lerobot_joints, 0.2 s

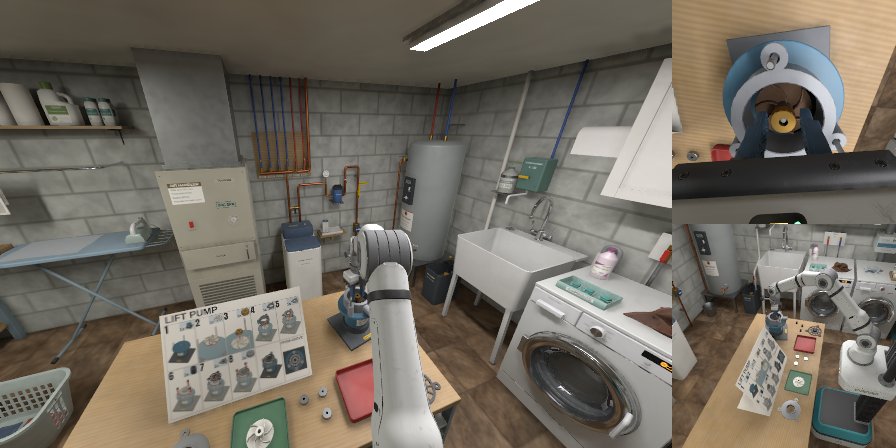R joints 17 42 79 0 58 -29, 665 -187 166, 0 0 -100, 21 -98 0, 34. Torso joints 592. Base. Camera 11 121 780, 87 -29 -39, -32 -95 0
{"j1.pos": 17.2, "j2.pos": 42.4, "j3.pos": 79.3, "j4.pos": 0.0, "j5.pos": 58.2, "j6.pos": -29.4, "grip.pos": 31, "t1.pos": 591.8, "forward.pos": 0.0, "left.pos": 0.0, "turn_left.pos": 0.0}

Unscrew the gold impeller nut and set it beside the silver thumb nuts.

{"j1.pos": 17.3, "j2.pos": 42.3, "j3.pos": 79.4, "j4.pos": 0.5, "j5.pos": 58.1, "j6.pos": -2.3, "grip.pos": 0, "t1.pos": 591.8, "forward.pos": 0.0, "left.pos": 0.1, "turn_left.pos": 0.0}
